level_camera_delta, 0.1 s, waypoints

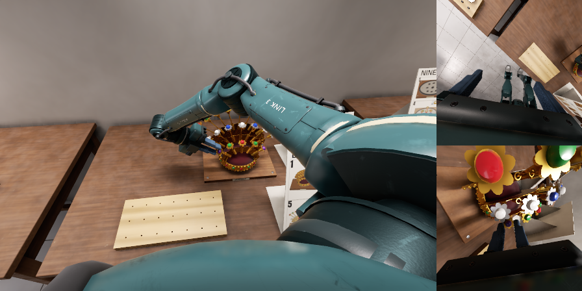R -11 490 459, 81 59 8, 58 -81 6, 21. L -409 157 143, 0 100 0, 81 0 58, 110. Base. Head -36 46. Camera 641, 0 72 70, 100 0 0

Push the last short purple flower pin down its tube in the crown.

R481449497498500513500 L500500500 B500500500 E501500
